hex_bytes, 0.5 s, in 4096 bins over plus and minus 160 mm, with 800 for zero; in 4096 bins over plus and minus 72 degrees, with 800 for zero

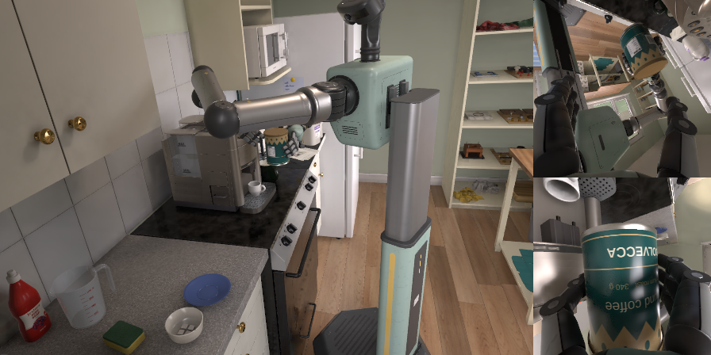R 4 528 1483, -68 41 -60, 66 0 -75, 92, tips 0 -56 145, 23 53 147, 0 54 147, -23 52 147. L -85 378 1330, 65 63 43, -20 -41 89, 126, tips 0 76 145, 23 -74 147, 0 -74 147, -23 -74 147. Base. Camera 790, -3 41 91, 100 9 0

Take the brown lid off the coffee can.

80080080080080080062F8008008008008008008008008008008008006C4A5DA739148917DD000800800800800800800800800800800800800800800800
